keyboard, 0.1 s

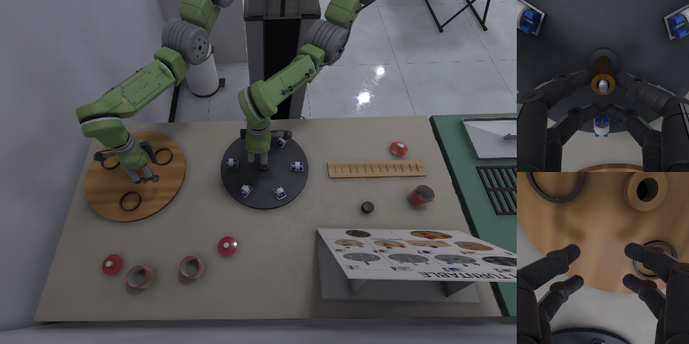R -362 690 341, 0 100 0, -28 0 96, 43, tips 18 -30 147, 18 30 147, -18 29 146, -18 -30 146. L -20 690 385, -2 100 1, -7 0 -100, 22, tips 18 19 147, 18 -19 147, -18 -9 144, -18 9 144. Base. Camera 774, -3 90 43, 100 3 0

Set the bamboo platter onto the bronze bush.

R> a5 r1 w2 L> d1 r11 z13 thumb 0 3 0 index 0 -3 0 middle 0 -7 1 ring 0 7 1
